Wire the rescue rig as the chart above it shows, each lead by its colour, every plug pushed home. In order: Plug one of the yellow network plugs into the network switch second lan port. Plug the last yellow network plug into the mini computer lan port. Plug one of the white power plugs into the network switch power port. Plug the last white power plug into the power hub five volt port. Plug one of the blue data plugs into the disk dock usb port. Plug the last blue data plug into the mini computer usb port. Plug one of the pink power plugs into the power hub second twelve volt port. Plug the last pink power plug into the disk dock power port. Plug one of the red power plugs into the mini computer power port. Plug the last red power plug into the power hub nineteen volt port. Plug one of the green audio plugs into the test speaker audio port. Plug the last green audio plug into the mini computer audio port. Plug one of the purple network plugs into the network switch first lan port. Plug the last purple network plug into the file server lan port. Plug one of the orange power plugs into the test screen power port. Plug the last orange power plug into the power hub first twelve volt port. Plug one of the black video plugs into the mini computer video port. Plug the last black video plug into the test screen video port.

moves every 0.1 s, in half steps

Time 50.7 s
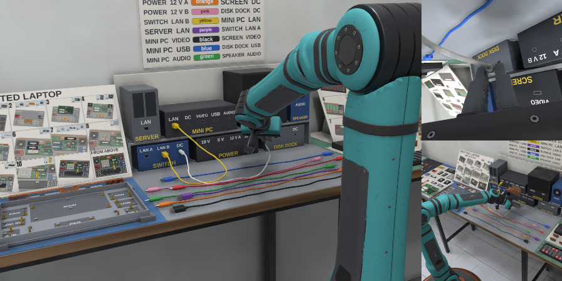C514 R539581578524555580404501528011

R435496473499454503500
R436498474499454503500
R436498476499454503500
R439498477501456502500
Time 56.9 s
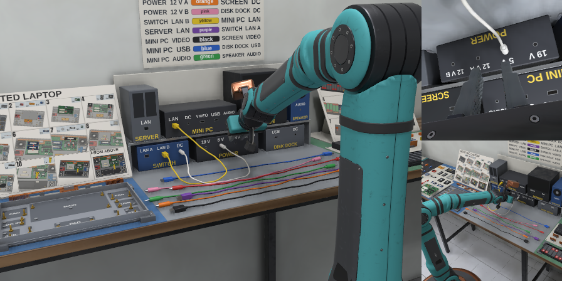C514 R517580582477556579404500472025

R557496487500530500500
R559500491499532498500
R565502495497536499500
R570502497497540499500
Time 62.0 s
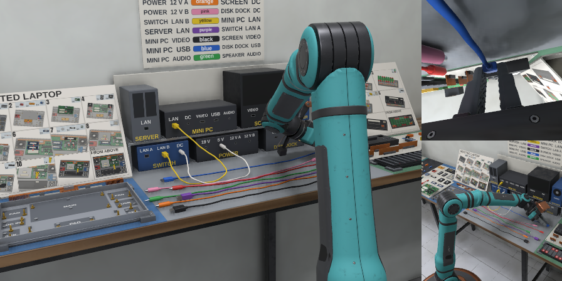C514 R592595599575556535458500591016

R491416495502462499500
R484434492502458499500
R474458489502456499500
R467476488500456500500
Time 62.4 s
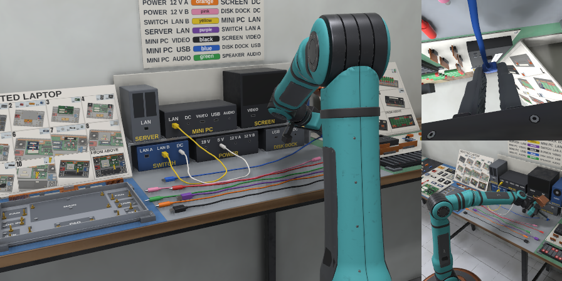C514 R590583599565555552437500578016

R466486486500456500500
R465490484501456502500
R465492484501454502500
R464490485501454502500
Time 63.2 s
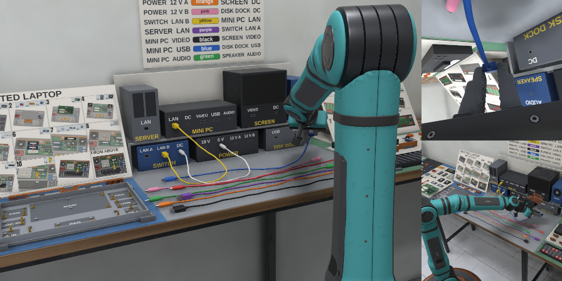C514 R578581594528556578406501533016

R469496489501464502500
R475494491501470502500
R479496491500474500500
R480496493500476500500
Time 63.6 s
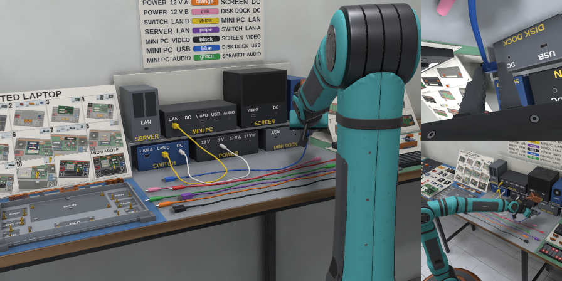C514 R573580592512556582401500514016

R480498493500476500500
R480496493500476500500
R480498493500476500500
R477498496500474500500
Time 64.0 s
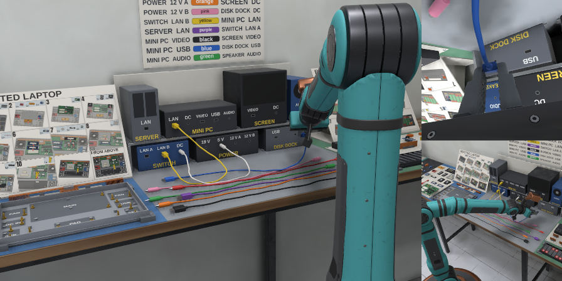C514 R570581592500556583400500500016

R471502508500468500500
R463504526502462499500
R459512553503458501500
R457518576503460501500
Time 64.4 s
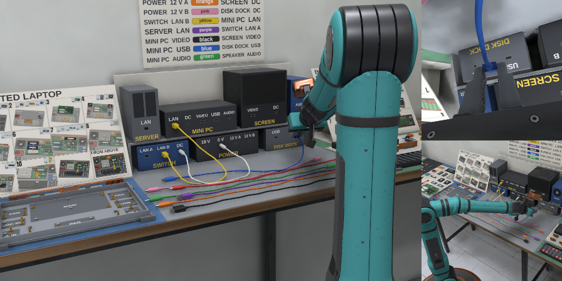C514 R563582597480556581403500476016

R459524586501466502500
R464526582500474500500
R471524561
R480518541502492499500
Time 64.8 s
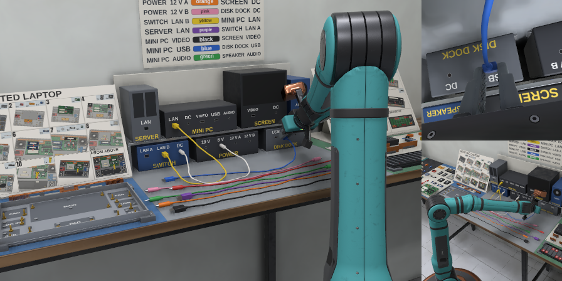C514 R558587610469556577407500462016

R488508518
hold
hold
R499496498
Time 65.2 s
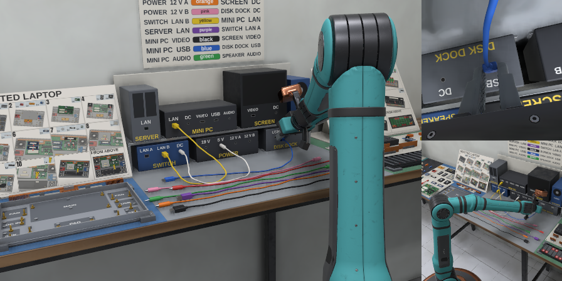C514 R556589613468555577408500461016

R499498503
R496498506
R496498510
R494496511
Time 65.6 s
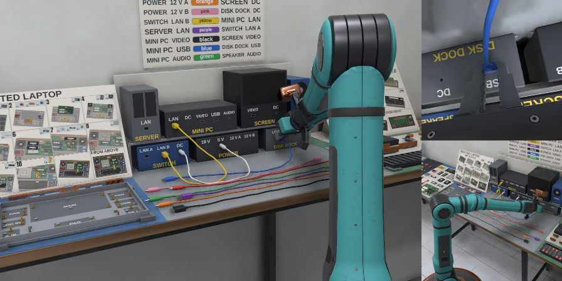C514 R556589614468556577408500461016

R493496514
R493496514
R492496516503500501500
R492498518505500502500
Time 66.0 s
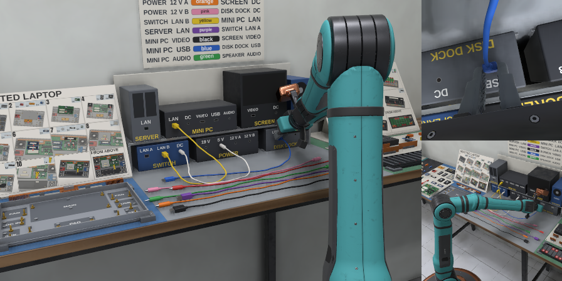C514 R555589616468556576408500461016

R492498516
hold
hold
hold
R496496510
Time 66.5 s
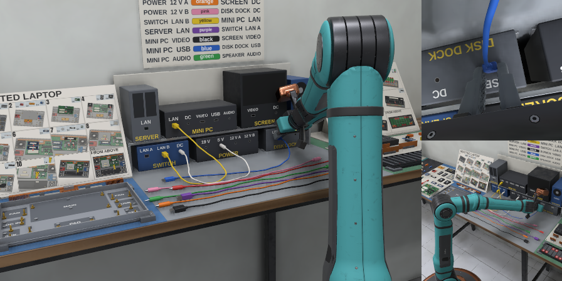C514 R555589617467555577408500461016

R494496511
hold
hold
R497496503
R500498496500502500500
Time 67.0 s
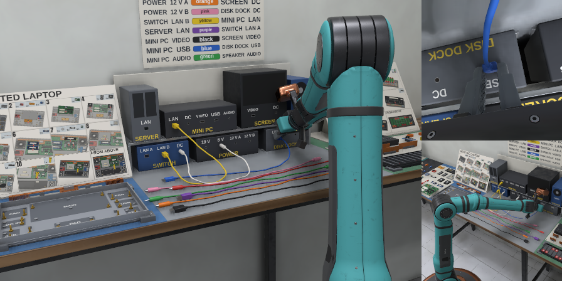C514 R555589617467555577408500461016

hold
hold
R498498496500500500500
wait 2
R500498496500500500510
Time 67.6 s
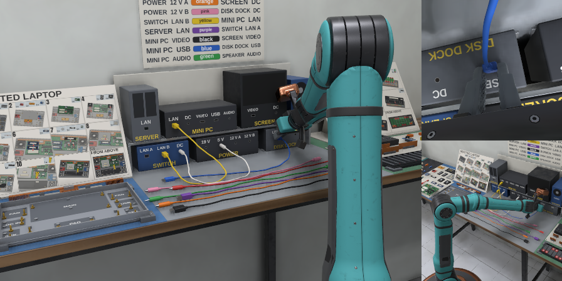C514 R555589617468555577408500461016

R500498496500500500509
hold
hold
R499496498
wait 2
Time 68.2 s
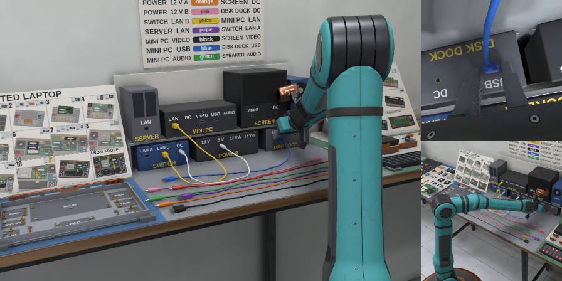C514 R555589617468555577408500461025

R503488486
R509476470
R518456443500498500500
R518442422500494500482
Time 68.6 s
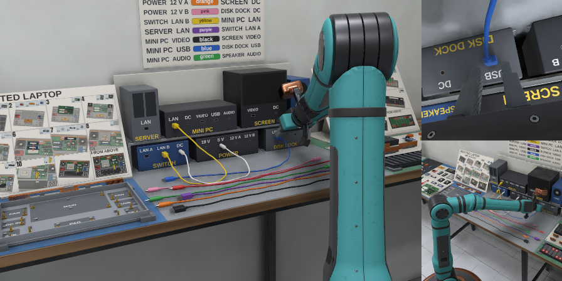C514 R557584611467555576408500460025

R497432408500484500500
R470430406499472498500
R446438414497460499500
R431444420497454497500
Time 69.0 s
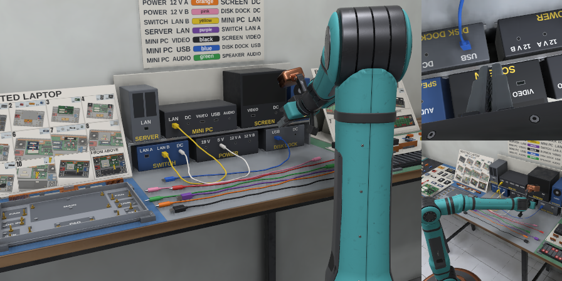C514 R552573595455556569417501445004

R424450425497452499500
R420452427497452499500
R416458431497452499500
R411464435497452499500
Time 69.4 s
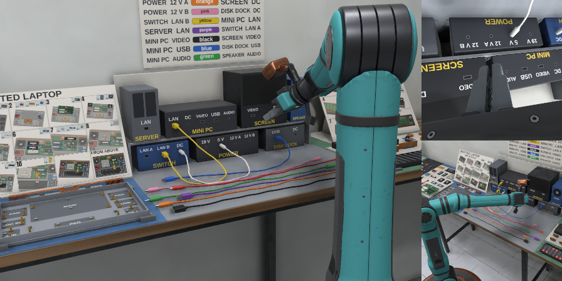C514 R538565582438558553436501424004

R404474440497452499500
R398482445497452499500
R393488449497452499500
R389494450497452499500
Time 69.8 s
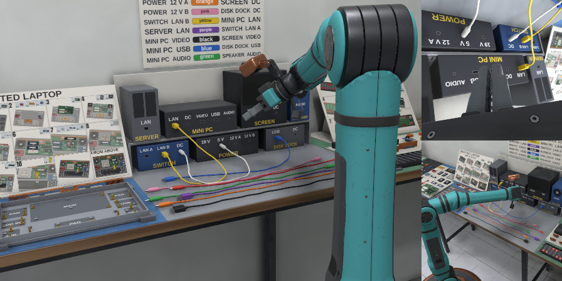C514 R520562572426559533460500408004

R388496453499452498500
R388498453499452498500
R388498453499452498500
R388498453499452498500
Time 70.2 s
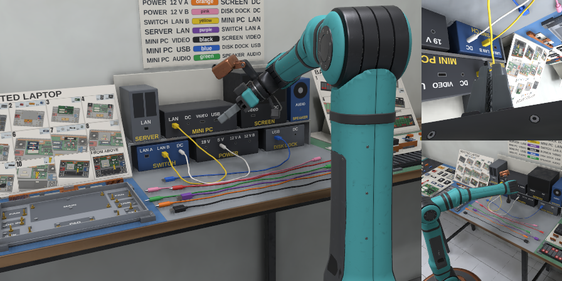C514 R501562564421561510488501401004

R388498453499452498500
R386498454499452498500
R388498453499452498500
R391502454499452498500
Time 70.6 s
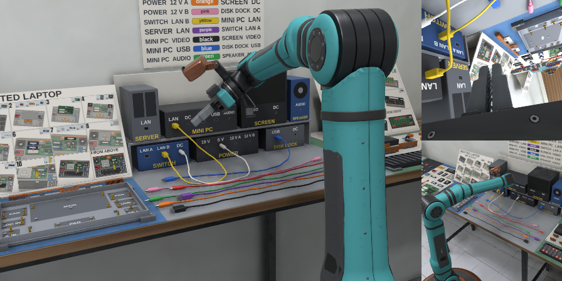C514 R482562555423563487517501401004

R401524458499456498500
R414550464500460500500
R443580476500472500500
R469598487500482500500
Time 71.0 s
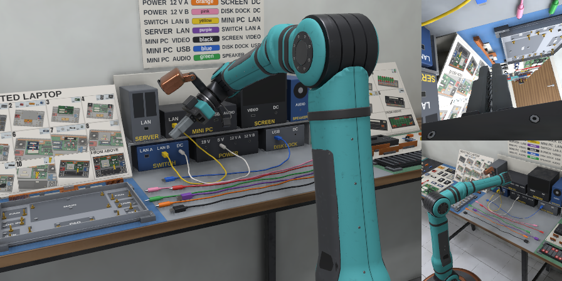C514 R468572550428563471538500407004

R489606494498490501500
R498602496
R501584497500496500500
R502560499502498499521
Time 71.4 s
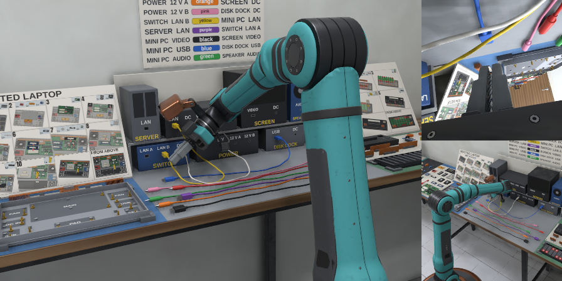C514 R467590549429563468541500409004

R501530497
hold
hold
hold
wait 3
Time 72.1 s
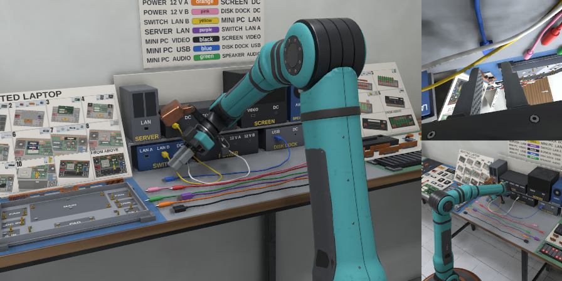C514 R467592549429563468541501409025

R502500499
hold
hold
hold
R499504498497500503500
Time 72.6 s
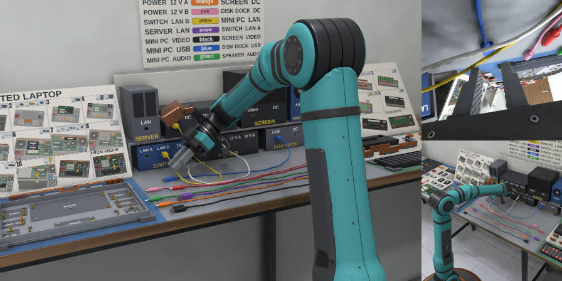C514 R468593550429563468541501409025

R498510496495498509500
R497522497495498513500
R494528496495498513500
R491530493496498510500
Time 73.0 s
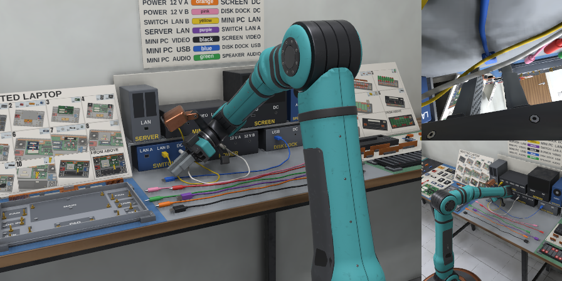C514 R467597549425557465542500409025

R491526493
R493516494
hold
hold
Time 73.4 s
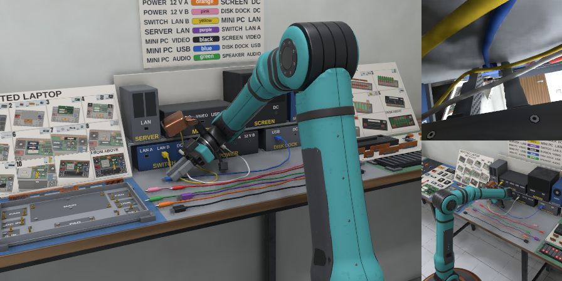C514 R466600549425555465543500410025

R499498498499500498475
hold
hold
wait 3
R501484497
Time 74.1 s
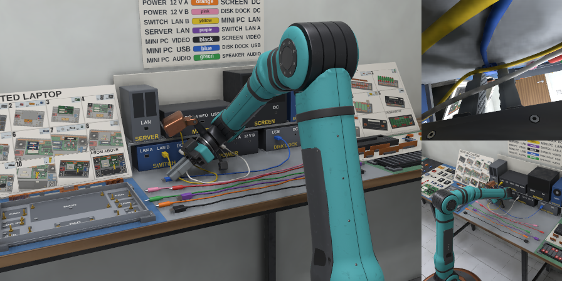C514 R466600549425556465543500410016

R501464497
R501430497
R499404498
R499384498
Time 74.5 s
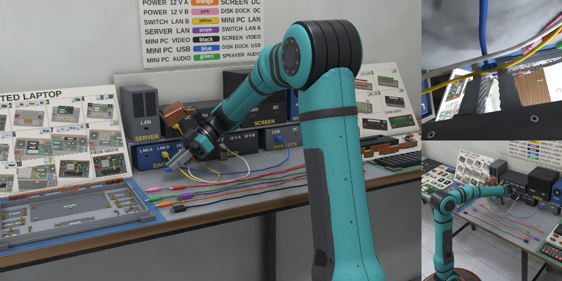C514 R466590549425556464543500410016

R500380496501502502500
R512388487501508502500
R524404473501518502500
R540448456500530500500
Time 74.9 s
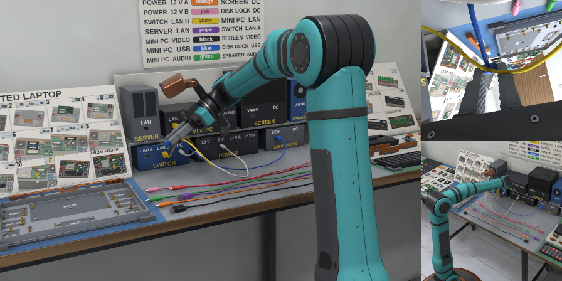C514 R467571547423556468539500408016

R552492442500540500500
R560526435500544500500
R564534435502546499500
R565534441502546499500
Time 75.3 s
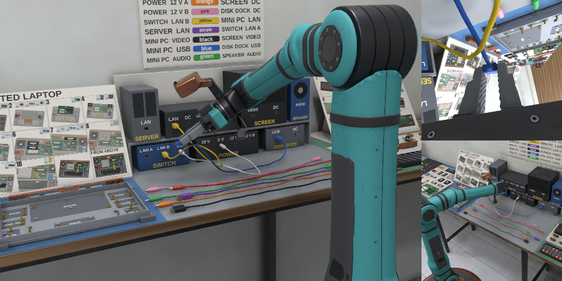C514 R477572537417555488514500401016

R564530450501548497500
R564522465499546498500
R564514483499546498500
R564502504502546499500
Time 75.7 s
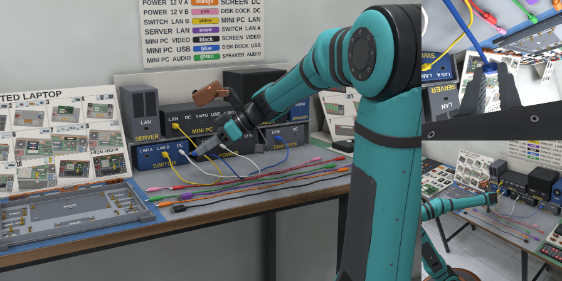C514 R489576530418555512485499401016

R565494521502548499500
R564484541502548499500
R564478556500548500500
R562472568501546497500
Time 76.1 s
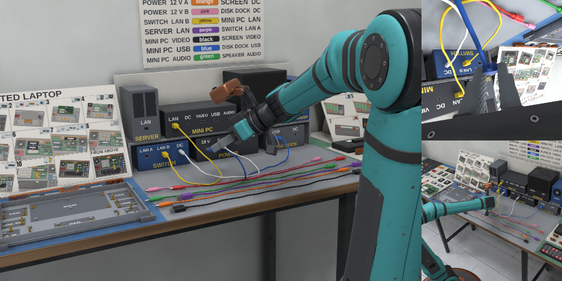C514 R500575536425555535457500410016

R560468573501546497500
R551468577502548499500
R541470580502548499500
R528470584502548499500
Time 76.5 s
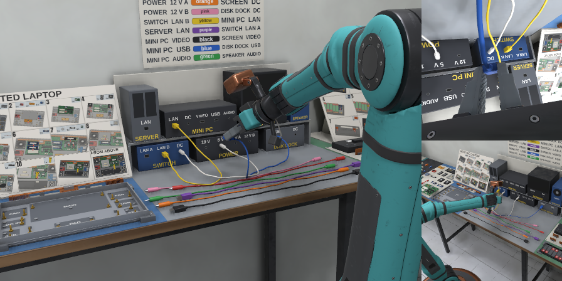C514 R510570550438556555433500425016

R517472588502548499500
R504474595502548499500
R495478599502546499500
R484482604502538499500
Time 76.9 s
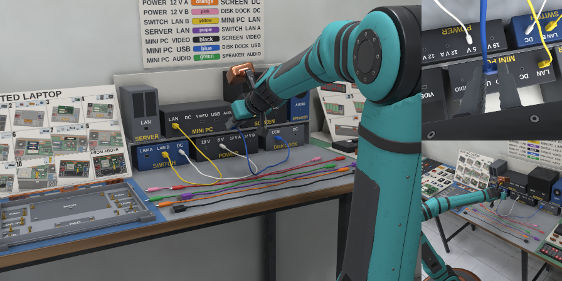C514 R512566566457556571415500448016

R475492603502528499500
R470502596502518499500
R470508586
R473506567503504501500
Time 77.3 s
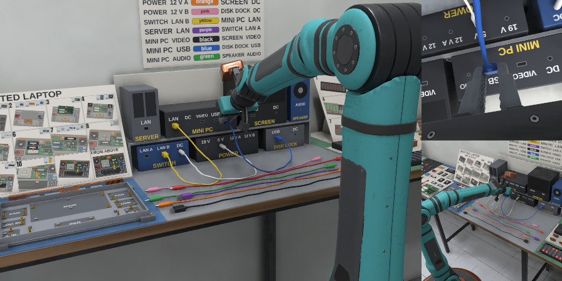C514 R507566584467556576408501460016

R478506548501502502500
R486502525
hold
R500496500
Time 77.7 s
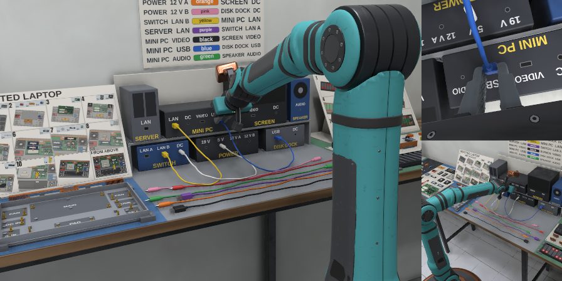C514 R504567591468556576408500461016

hold
hold
R499500498
R500502500
R499502503
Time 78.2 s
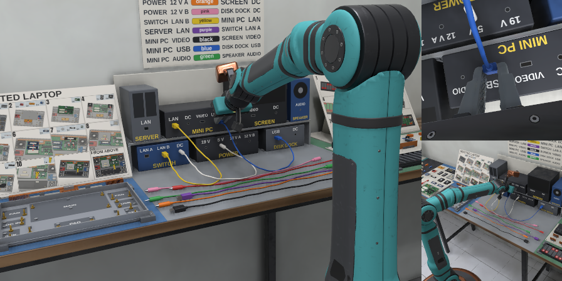C514 R504567591467556577408500461016

R498500505
R497498508
R496498510
R496496510
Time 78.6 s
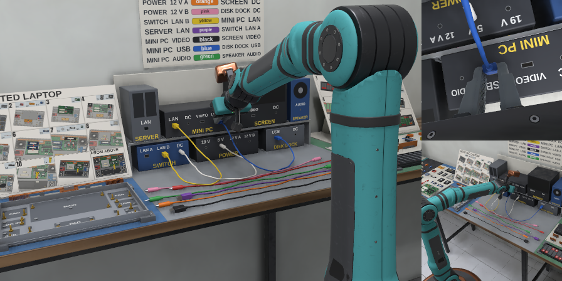C514 R503568592467556576408500461016

R496496510
hold
hold
hold
R497496508
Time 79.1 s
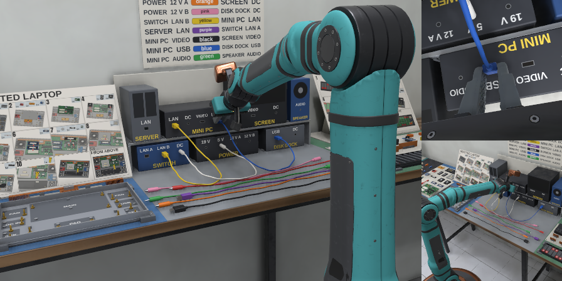C514 R503568593468556576408500461016

R494496511503500501500
R493496516504500500500
R492496516
R493496516505500502500
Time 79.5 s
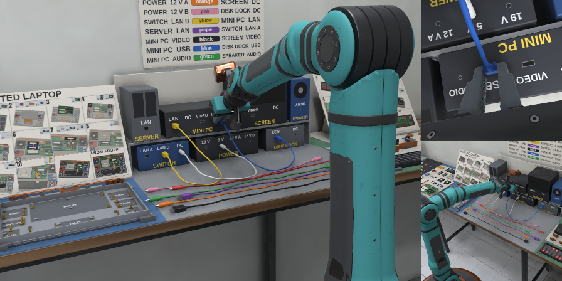C514 R503568594468556576408500461016

hold
hold
hold
hold
R496496510
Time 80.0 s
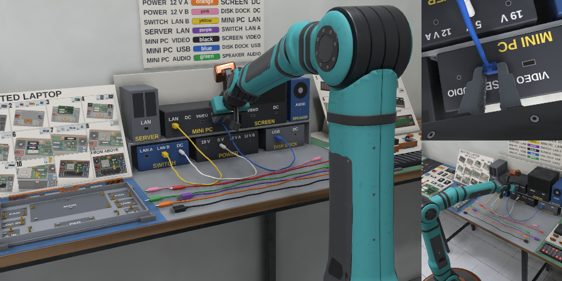C514 R502568595467556576408500461016

R494496511
hold
hold
R497496503
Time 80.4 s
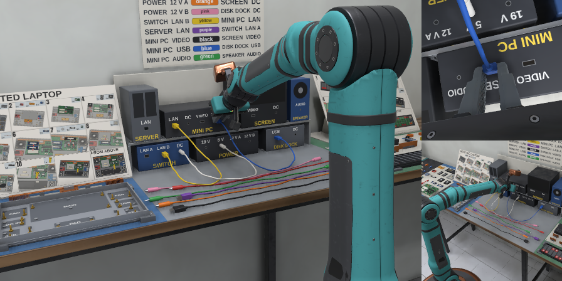C514 R502568595467556576408500461016

R501496497503500501500
R500496496
hold
hold
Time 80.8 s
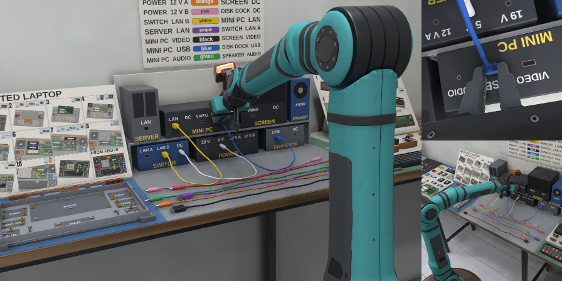C514 R502568595467555577408500461016

R501496497500500500510
R501496497500500500509
hold
hold
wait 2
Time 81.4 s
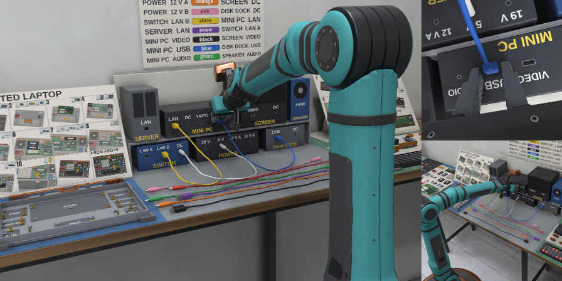C514 R503567594467556576408500461025

R504490488
R510482472
R523464450500502500500
R537454433500508500482
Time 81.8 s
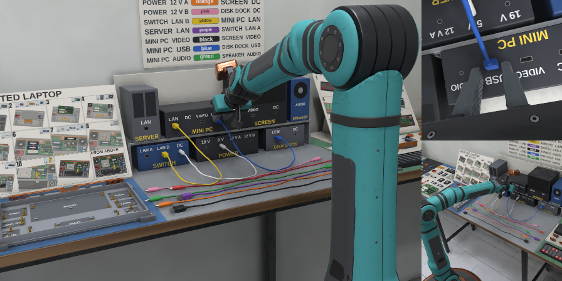C514 R504565591468556577408500461025

R556458432499518498500
R574476442497530499500
R579494461497540499500
R582506473497544499500
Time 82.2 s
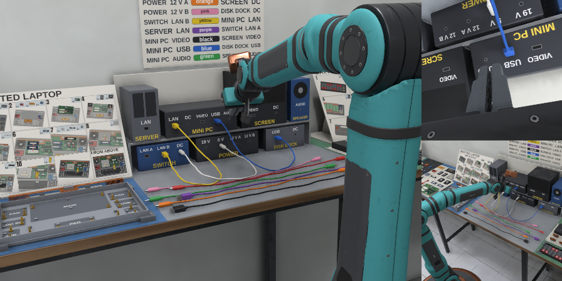C514 R516560580480556580403500476004

R581510482497544499500
R583512486497544499500
R583512492497546499500
R584512494497546499500
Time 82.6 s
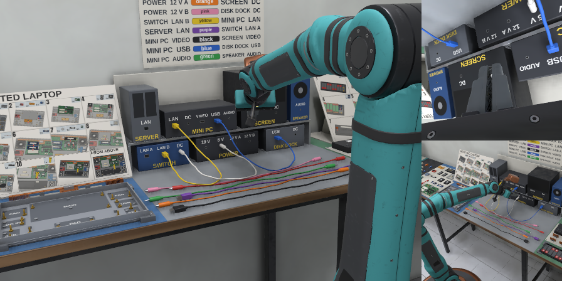C514 R530562578502558582400500502004

R584510500497546499500
R585510502496546500500
R585510507496546500500
R585512507496546500500
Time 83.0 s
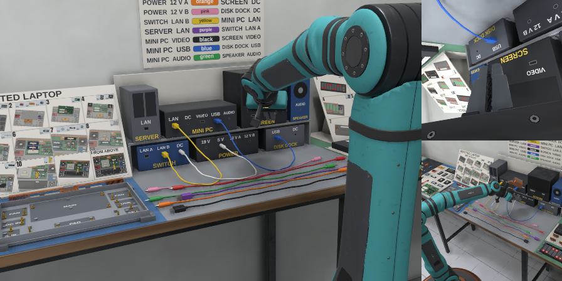C514 R545564578523560577404500529004

R585512508497544499500
R587512508498544501500
R587512508498544501500
R585514507498546501500
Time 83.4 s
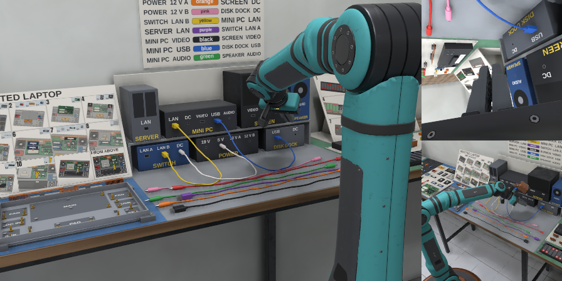C514 R560567580542561567416499554004

R585518507496546502500
R580528506496544502500
R567552505498538501500
R549580504498530501500
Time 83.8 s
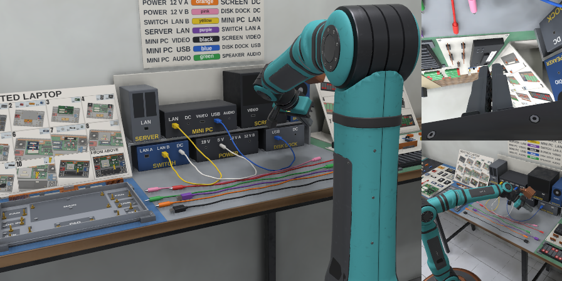C514 R574572582557562553433499574004

R526596500497520499500
R513596499497512499500
R503576497500506500500
R499554498500504500516
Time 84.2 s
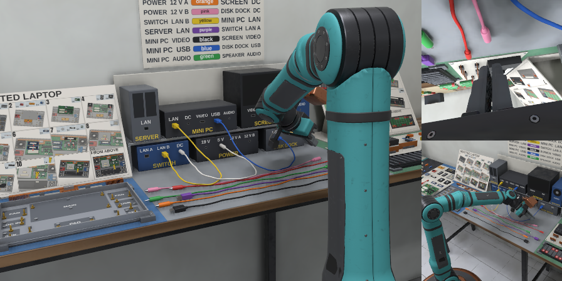C514 R578589582562563547440500580004

R498528496
hold
hold
hold
hold
